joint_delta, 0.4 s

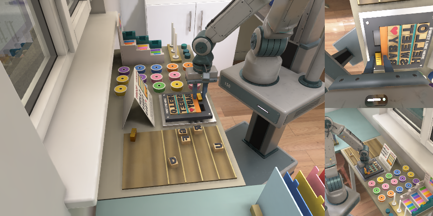R joints -55 31 -71 142 50 39 60, 364 -33 38, 0 0 -100, 90 -44 0, 25. Torso joints 454. Base. Camera 883 545 633, -39 -65 -65, -85 53 -2

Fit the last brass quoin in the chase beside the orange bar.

R488496486499489506509495
